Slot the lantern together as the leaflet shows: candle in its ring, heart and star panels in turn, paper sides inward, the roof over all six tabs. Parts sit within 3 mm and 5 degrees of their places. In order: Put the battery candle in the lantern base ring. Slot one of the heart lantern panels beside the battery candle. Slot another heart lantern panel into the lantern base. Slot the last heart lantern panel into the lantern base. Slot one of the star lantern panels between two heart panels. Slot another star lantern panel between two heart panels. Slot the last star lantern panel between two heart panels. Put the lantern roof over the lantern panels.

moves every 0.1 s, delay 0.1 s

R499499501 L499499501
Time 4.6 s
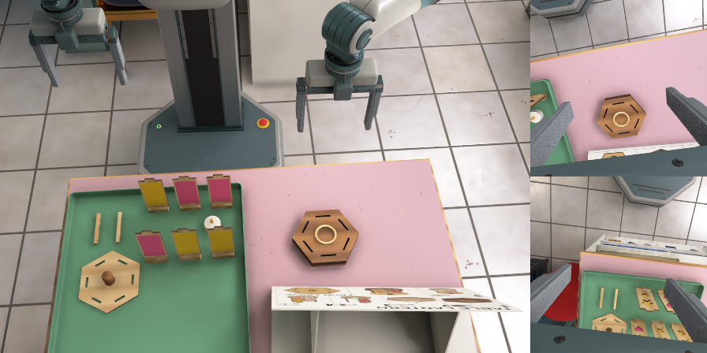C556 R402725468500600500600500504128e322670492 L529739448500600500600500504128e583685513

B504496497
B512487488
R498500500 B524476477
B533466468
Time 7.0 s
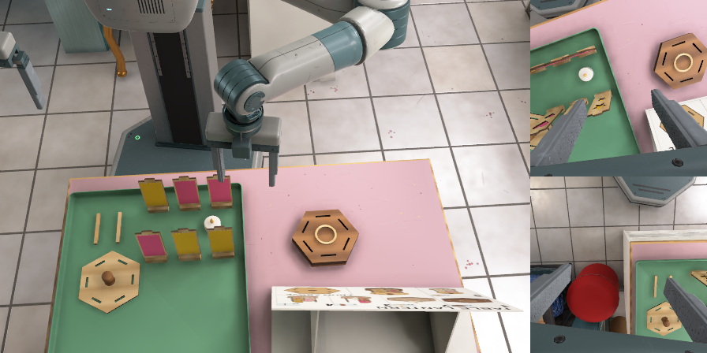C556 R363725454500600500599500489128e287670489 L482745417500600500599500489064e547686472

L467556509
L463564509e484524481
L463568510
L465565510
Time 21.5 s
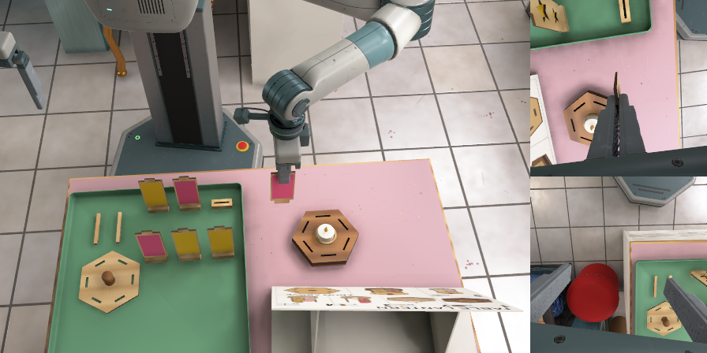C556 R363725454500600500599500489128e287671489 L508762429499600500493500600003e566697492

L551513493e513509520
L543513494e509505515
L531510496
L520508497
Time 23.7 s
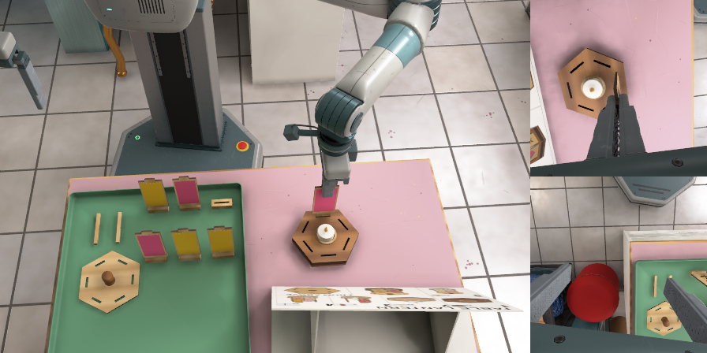C556 R363725454500600500599500489128e287670489 L527769426500600500493500600003e570700499

L499502501
L499502501
L499504501
L499505501
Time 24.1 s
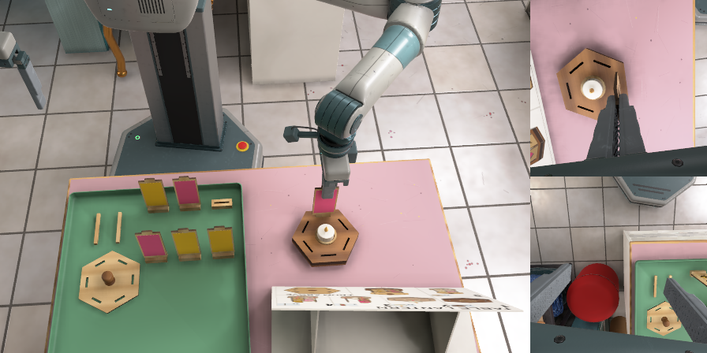C556 R363725454500600500599500489128e287670489 L527770426500600500493500600003e571701499

L499505501
L499505501
hold
hold
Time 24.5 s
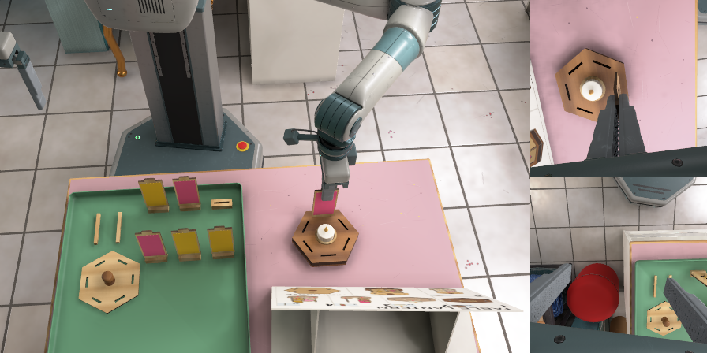C556 R363725454500600500599500489128e287670489 L527772426500600500493500600003e570702499

hold
hold
L499499502500499500519
hold
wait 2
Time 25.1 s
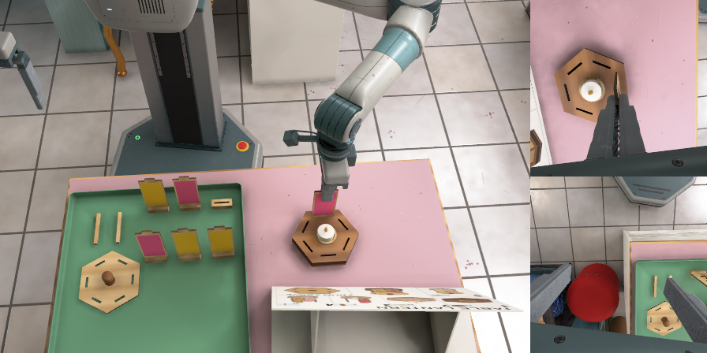C556 R363725454500600500599500489128e287670489 L527772426500600500492500600003e571702499

hold
hold
L499494501
L499487501
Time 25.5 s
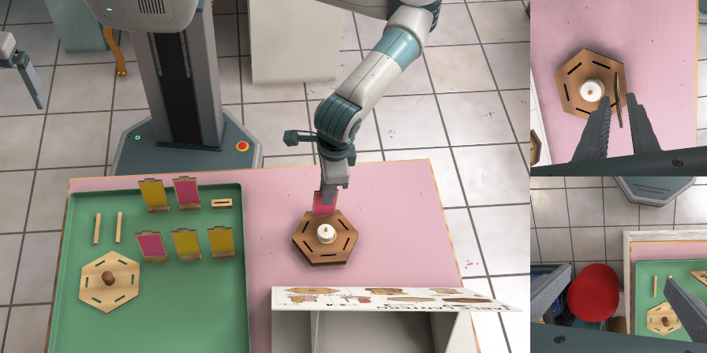C556 R363725454500600500599500489128e287670489 L527772426500600500492500600022e571702499

L499478501
L499473501
L492473502
L479478503
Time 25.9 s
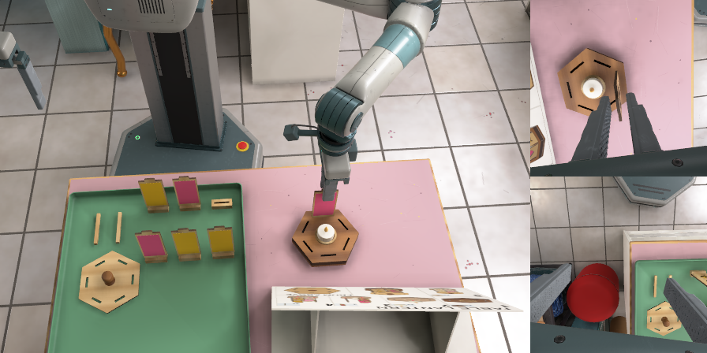C556 R363725454500600500599500489128e287670489 L527766426500600500492500600022e570700499

L462483505
L446485506e484486475
L434485508500501500500
L426484509
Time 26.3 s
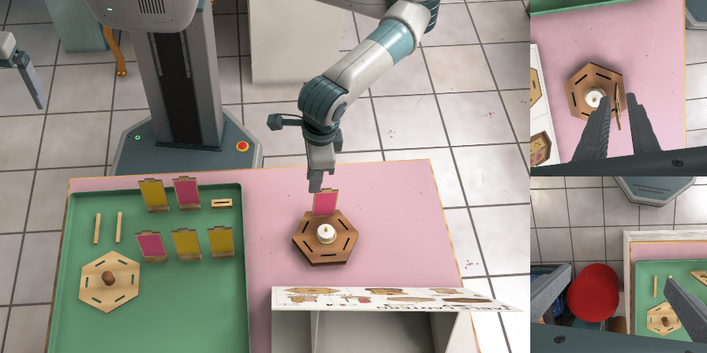C556 R363725454500600500599500489128e287670489 L511759427500600500492500600022e566696492

L423487511
L423489510
L424494510e461484458
L426500510
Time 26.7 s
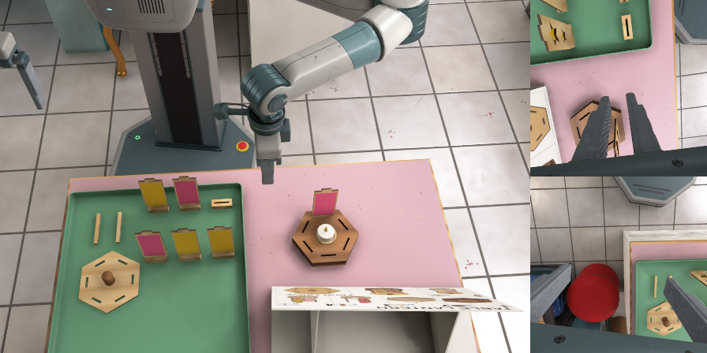C556 R363725454500600500599500489128e287670489 L488756430500600500493500600022e555691478

L428506510
L431510510
L437512509
L446512508
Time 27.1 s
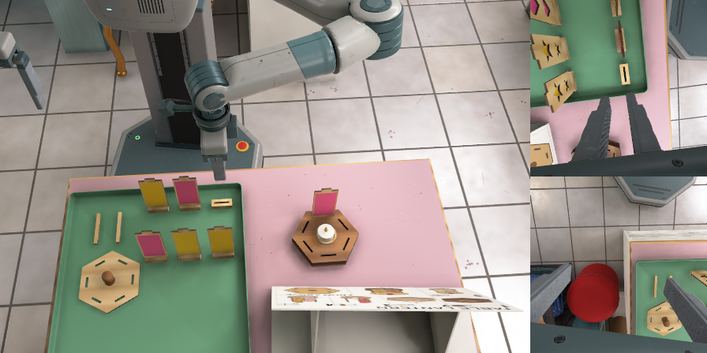C556 R363725454500600500599500489128e287670489 L463758433501600500493500600022e539688465

L459510507e468500478
L471508505
L483505504
L491502502
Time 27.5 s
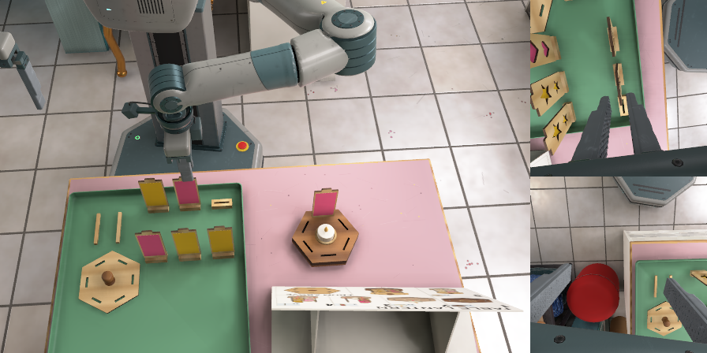C556 R362725454500600500599500489128e287670489 L450762435501600500493500600022e530688458

hold
hold
hold
hold
hold
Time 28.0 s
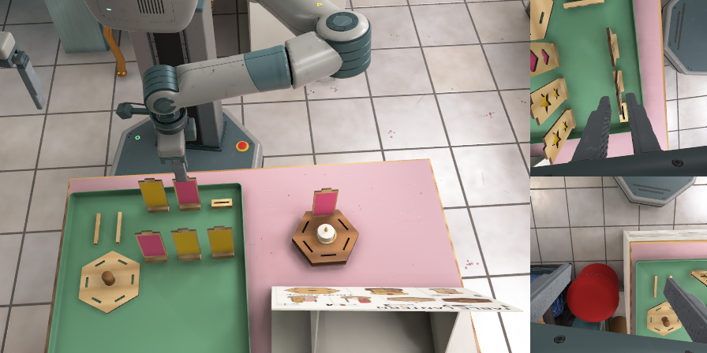C556 R363725454500600500599500489128e287670489 L448762435500600500493500600022e530688458

L501500501
L502500501
hold
hold
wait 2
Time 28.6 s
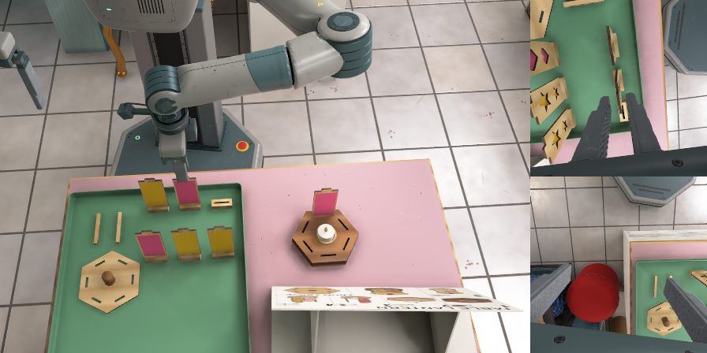C556 R363725454500600500599500489128e287670489 L448762435500600500493500600022e530688458

L501506501
L501513501
L502521501
L501525501
L501523501
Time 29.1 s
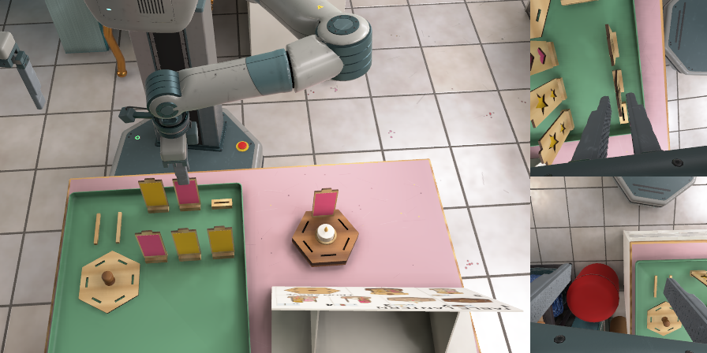C556 R363725454500600500599500489128e287670489 L449768435500600500493500600022e530692458

L500518501
L500510501
hold
hold
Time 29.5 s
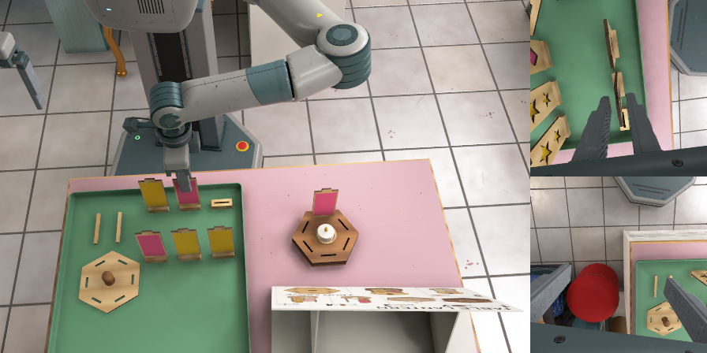C556 R363725454500600500599500489128e287670489 L449773435500600500493500600022e530695457

hold
L500499501500500500478
hold
hold
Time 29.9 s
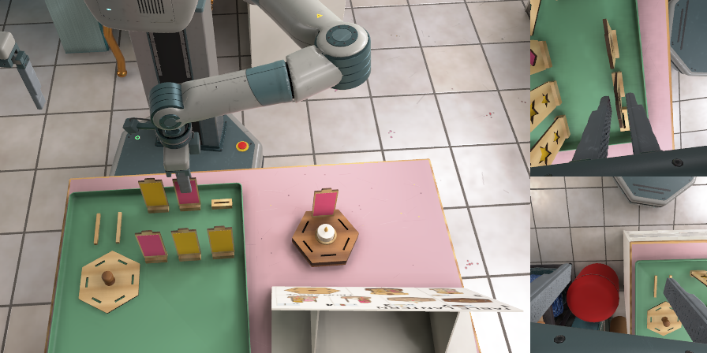C556 R363725454500600500599500489128e287670489 L449773435500600500493500600003e530695457

hold
L500498501
L500491501
L501484501
L504479499499498500500
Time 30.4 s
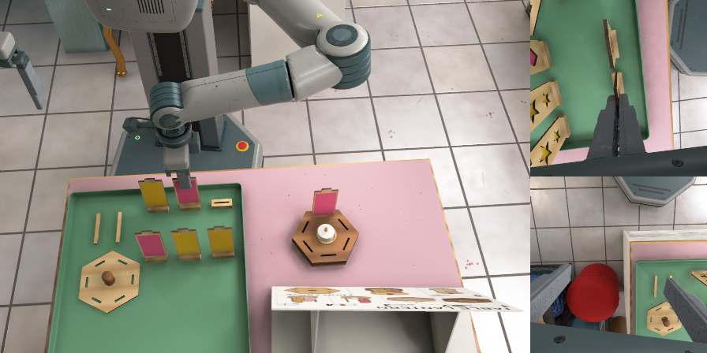C556 R363725454500600500599500489128e287670489 L449771435500600500493500600003e530694457

L510478498500495500500e506487506
L521480492500488500500
L534483487500480500500
L544486483500469500500
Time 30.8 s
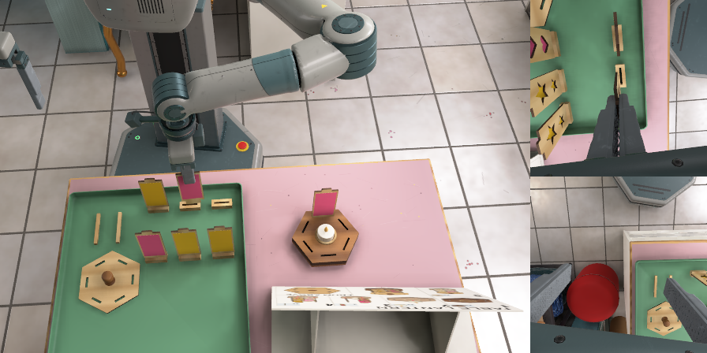C556 R362725454500600500599500489128e287670489 L455765432500600500481500598003e535690461

L549487481500462499500
L547488482500457499500
L543490484500456499500e521497518
L538493486499456499500e519497517
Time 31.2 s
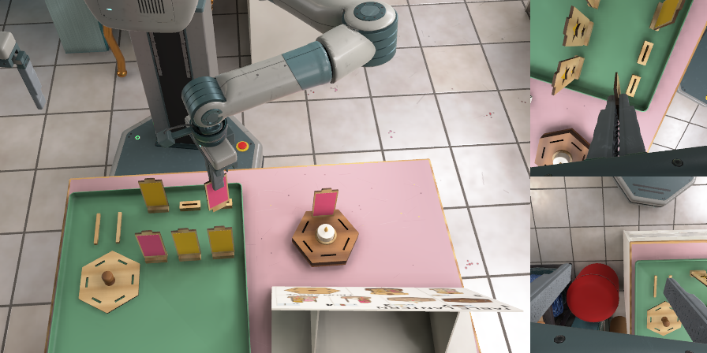C556 R363725454500600500599500489128e286670489 L471761426500600501438499579003e544690468

L534494487499458500500e514496514
L529495489499463500500e510499510
L524496490500469500500
L520498492500473499500
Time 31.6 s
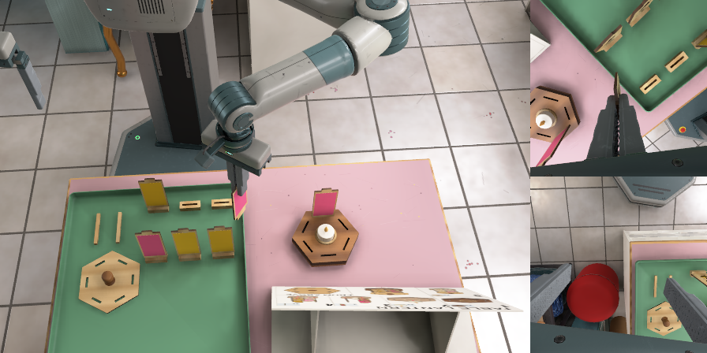C556 R363725454500600500599500489128e287670489 L483759421500600500408500539003e550689473

L518499493500475499500
L521501492500472499500
L527503490499467500500
L535506487499461500500
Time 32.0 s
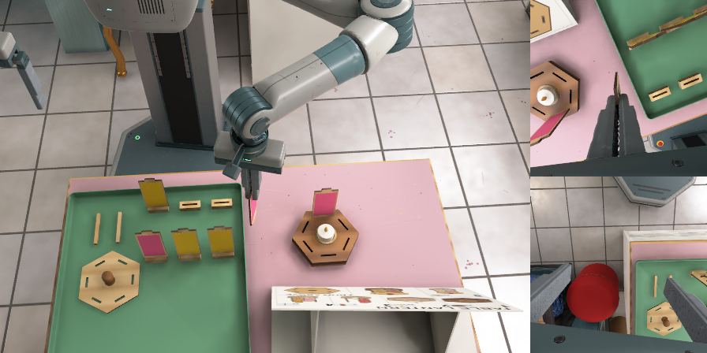C556 R363725454500600500599500489128e287670489 L490760418500600500400500505003e552690476

L541508485499458500500e511504511
L546510482500458500500
L548511481500461500500
L545512482500469499500
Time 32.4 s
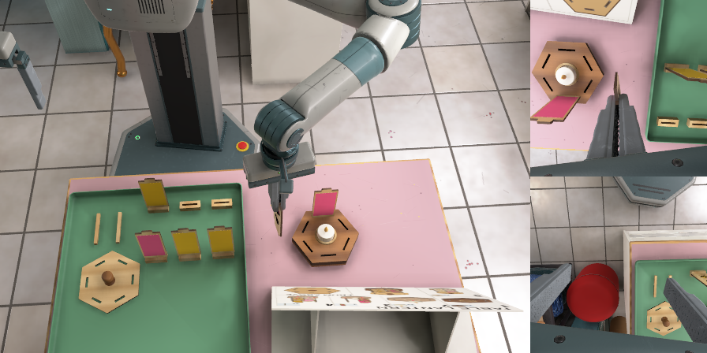C556 R363725454500600500599500489128e287670489 L504763412499600500407500462003e556692480

L540512484499477499500
L530509488499487499500
L521507493
L511504497
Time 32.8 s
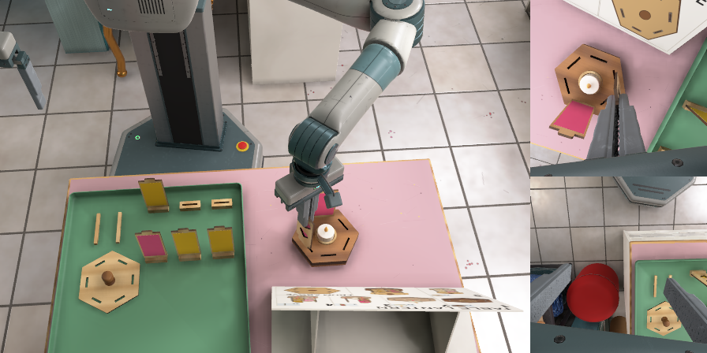C556 R363725454500600500599500489128e287670489 L516768407500600500417500444003e558695481

hold
hold
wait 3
L498498501
hold
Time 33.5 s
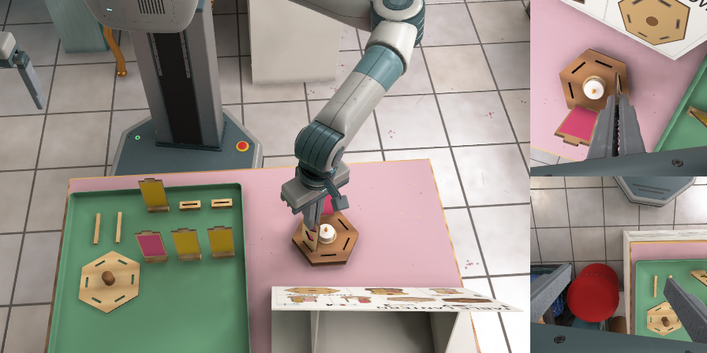C556 R363725454500600500599500489128e287670489 L517768407500600500417500444003e558695482

L498498501
hold
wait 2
L498499502
L498500502
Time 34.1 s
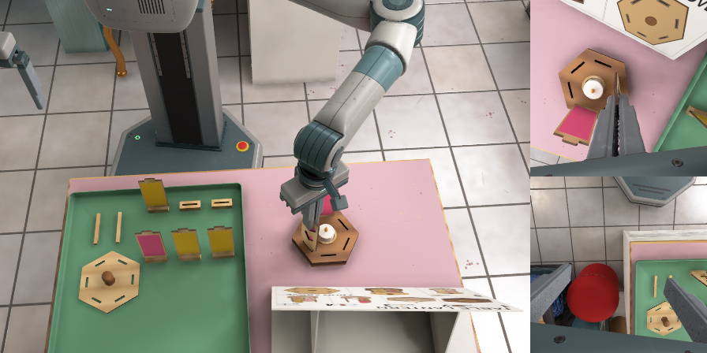C556 R363725454500600500599500489128e287670489 L517768407500600500417500444003e558695482

L498501501
L499502501
hold
L500502501
